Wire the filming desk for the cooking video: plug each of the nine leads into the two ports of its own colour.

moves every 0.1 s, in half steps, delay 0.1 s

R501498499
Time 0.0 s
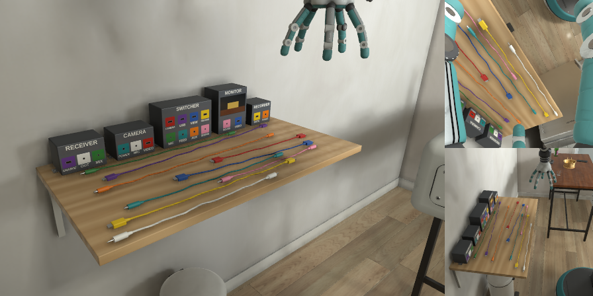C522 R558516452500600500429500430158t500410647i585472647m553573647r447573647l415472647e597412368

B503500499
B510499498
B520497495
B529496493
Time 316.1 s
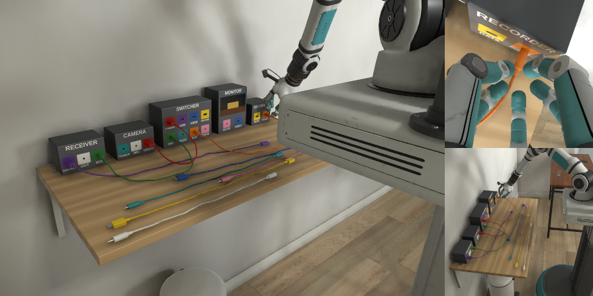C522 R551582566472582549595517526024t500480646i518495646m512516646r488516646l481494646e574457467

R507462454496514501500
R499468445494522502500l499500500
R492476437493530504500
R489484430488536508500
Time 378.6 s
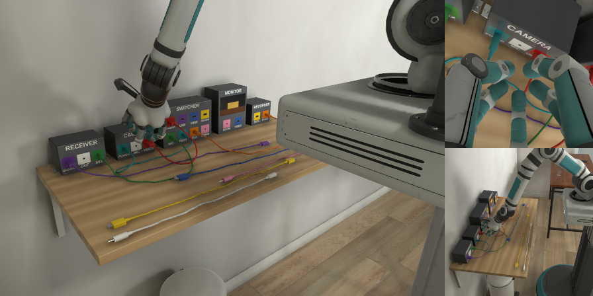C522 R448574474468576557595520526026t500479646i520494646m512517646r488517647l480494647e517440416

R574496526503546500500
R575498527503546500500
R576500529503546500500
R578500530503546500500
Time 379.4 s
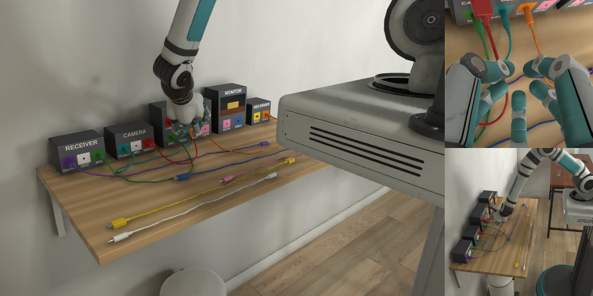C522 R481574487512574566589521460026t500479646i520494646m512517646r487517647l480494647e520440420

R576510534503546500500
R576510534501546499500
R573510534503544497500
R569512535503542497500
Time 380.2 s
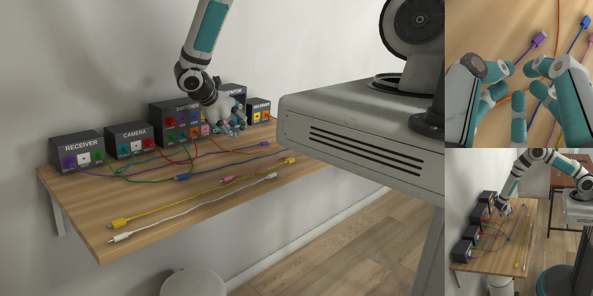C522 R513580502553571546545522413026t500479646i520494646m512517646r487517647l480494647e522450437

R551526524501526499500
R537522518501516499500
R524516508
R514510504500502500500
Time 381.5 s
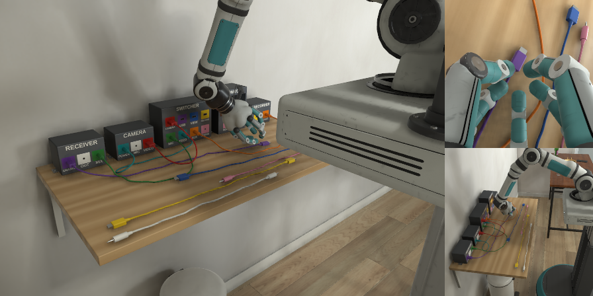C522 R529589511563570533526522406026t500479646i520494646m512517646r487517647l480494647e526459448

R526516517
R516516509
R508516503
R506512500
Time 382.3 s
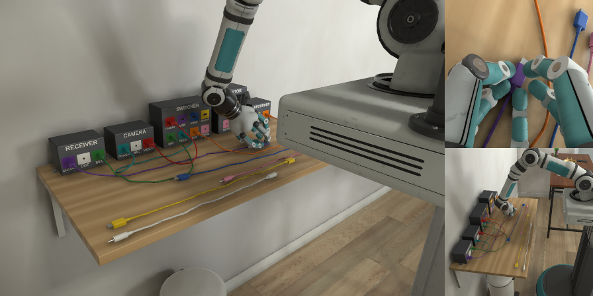C522 R533595514562571533525522406019t500481646i518494647m511515647r492514645l485493645e528463452

R501506499t500505500i495501500m497496500r500497501l502503501
R501506499t500505500i495501500m497496500r500497501l502503501
R500506497t500505500i495502500m497495500r500496501l502503501
R500506497t500505500i495502500m496495499r500496501l502503501
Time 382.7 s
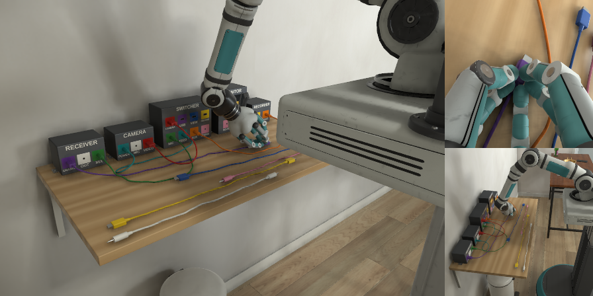C522 R532595514562571533525523406011t500486647i513496647m509511648r495511646l490494646e527464452

R501506499t500502500i495502500r500495501l503504501
R501506499t500500499i494502499m498499498r496499500l503504500
Ri492503501l503505502
R504506499499500501500i492503501r495500500l499503500
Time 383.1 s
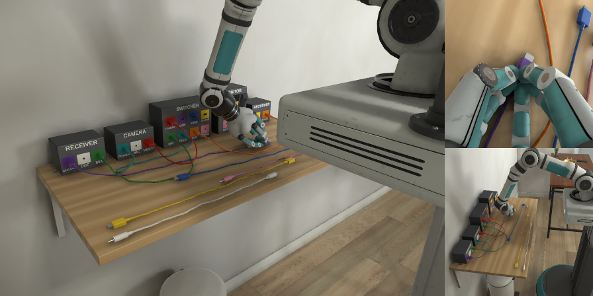C522 R532596514563570533525523406009t500487648i510497648m509510648r498510646l493494647e527465452

Ri491503498
Rt500508496i488504491m492491494r501492496l508507493
Rt500508496l509507494
hold
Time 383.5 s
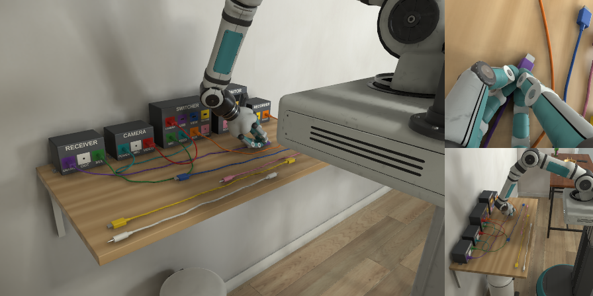C522 R532596514562571533525522406008t500488647i507498650m508510647r496510646l493495647e527465452

hold
hold
Rr501493497
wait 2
R504502499
R504500499
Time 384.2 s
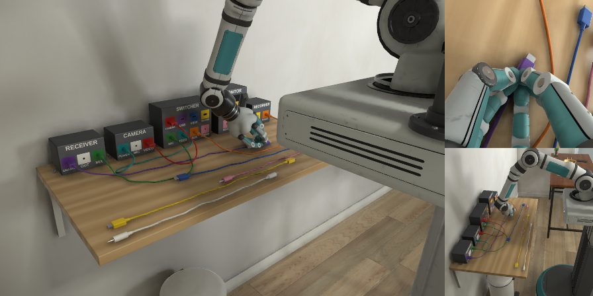C522 R532596514562571533525522406007t500489646i507498648m509510647r497510645l495495647e527465452

R504494499
R503490497l508506495
R503484497r503492496
R501476499t500506497i489503494m493490494r504490495l511506494
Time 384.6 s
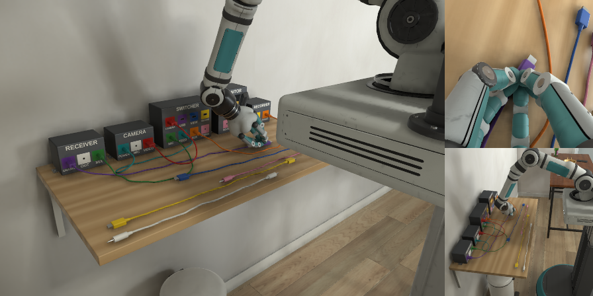C522 R532595514562571533525522406008t500489646i506499648m508510647r495511646l493496647e527464452

R503468500t500507496i488503493m492489493r505489494l512506492
R504466499t500508495i487504491m492489492r506488492l514506491
R504478499t500509495i486504491m491488491r507487491l515506490
R501492499t500510495i485505490m490487491r507486491l516506489
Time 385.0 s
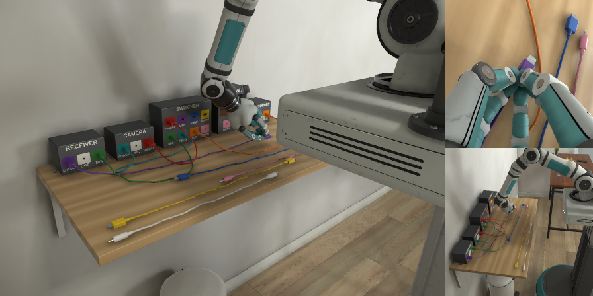C522 R532588514562571533525522406008t500488646i505499647m507510647r495511647l493497648e529459450

Rt500511494i484505489m490486490r508485490l517507488
Ri483505488m489485489r509484489l519507487
Rt500512493i481506487m488484488r509483488l520507486
Rt500513492i480506486m488483487r510482487l521508485
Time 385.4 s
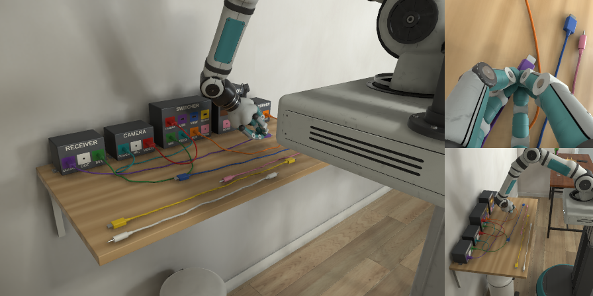C522 R532588514562571533525522406007t500489646i505499647m507509647r495511647l493497648e529458450

R501494499501502501500t500514492i479506485m487483486r511481486l522508484
R499488499504504504500t500514491i479507484m486482485r511480485l523509483
R495482497508508509500t500515491i478507483m486481484r512480484l524509482
R492480494513514515500t500516490i477507482m485480483r512479483l525509481
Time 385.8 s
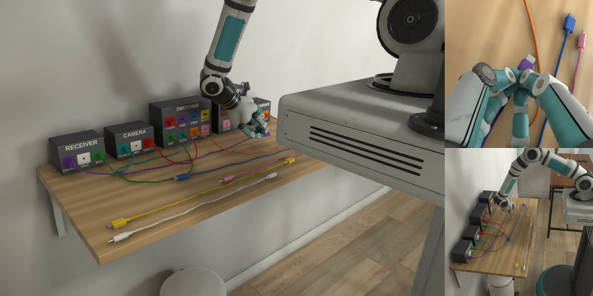C522 R531587514561572533522525406007t500489646i505499647m507509647r495511647l493497648e529457449

R492482494517522522500t500517490i476507481m485479482r513478482l526510480
R492484494518528527500t500517489i475508480m484479481r513477481l527510478
R492486494518530527500t500518488i474508479m483478480r514476480l528510477
R489488494520530525500i473508478m483477479r514475479l529511476
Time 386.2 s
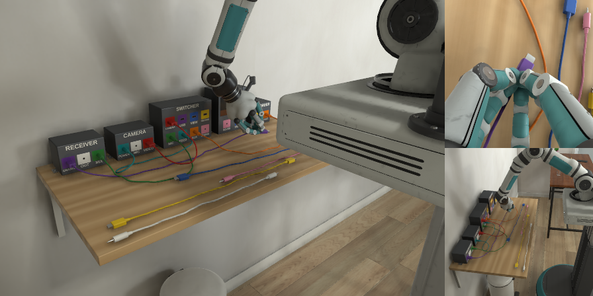C522 R529583512555577532501538408006t500489646i504499647m507509647r496511647l493497648e531452447

R489488494520532528500t500519487i472509477m482476478r515475478l530511475
R489488494518532529500t500520487i471509476m482475477r516474477l531511474
R489488494518534529500t500520486i471509475m481475476r516473476l532512473
R489490494517536528500t500521485i470509473m481474474r517472474l533512471
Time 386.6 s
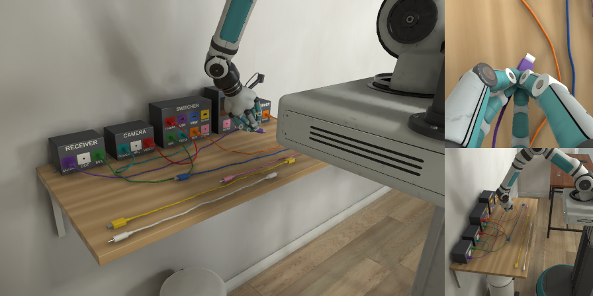C522 R526581511545583532470548417006t500490646i504499647m507509646r496510647l493497648e534446445

R489490494517536528500t500522484i469509472m480473473r517472473l533512470
R488490492517536528500i468510471r518471472l534512469
R486490494515536529500t500523483i467510469m479472471r518470471l535513467
R486490494514536528500m479471470r518470470l536513466
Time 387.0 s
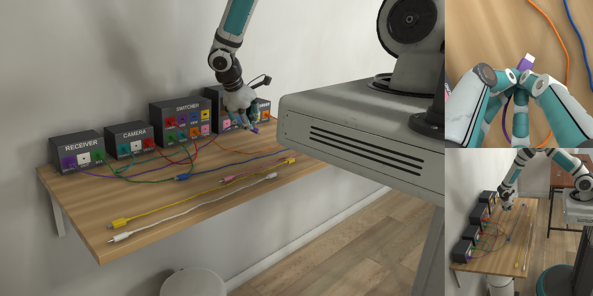C522 R522580510536588532439547436006t500490645i504500646m507509646r496510646l493497648e537442443

R489492494513536526500t500524482i466510467m478471469r519469469l537513465
R489492494511534528500i465511466m478470468r519468468l537513464
R489492494511536528500t500525481i465511465m477470467r520468467l538514463
R488492492511538528500i465511464m477469466r520468466l538514462
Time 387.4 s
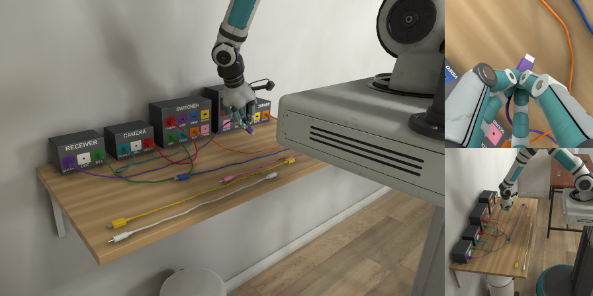C522 R519578508525591531416537460005t500490645i503500646m507509646r496510646l493497648e539439441

R486492494508538527500
R486492494508538527500
R488492495508538527500
R488492492507540529500
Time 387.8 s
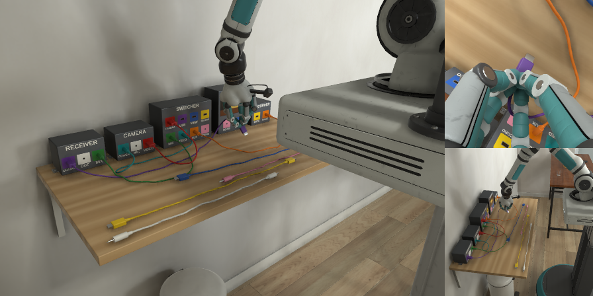C522 R515577507516593532403520488005t500490645i503500646m507509646r496510646l493497648e541436439

R488492492504540529500
R486494494504540529500
R486494494504540529500
R486494494503540527500
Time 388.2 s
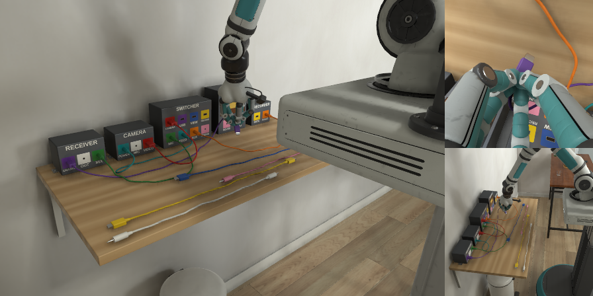C522 R511576506505595532402499519005t500490645i503500646m507509646r496510646l493497648e543434438

R486494494503540527500
R486494494503540527500
R486494494500538527500
R488494495500536527500
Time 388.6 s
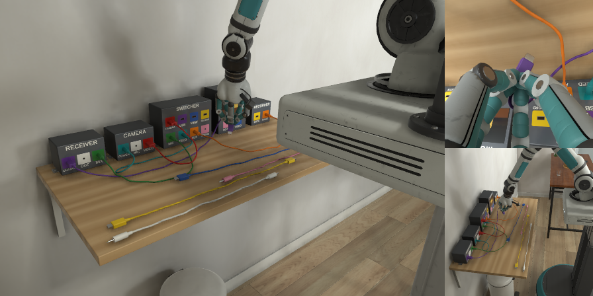C522 R508575504496594533414480547005t500490645i503500646m507509646r496510646l493497648e544432437

R488494495498538525500
R486494494497538527500
R485494495498538528500
R485496495497540527500
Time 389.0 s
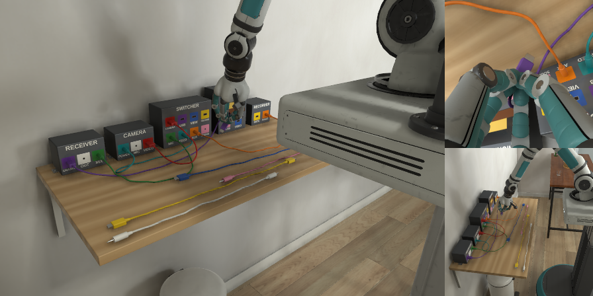C522 R504574503487593534437466569005t500490645i503500646m507509646r496510646l493497648e545431436

R486496494494540527500
R486496494494538527500
R485494495494538527500
R485494495493538525500
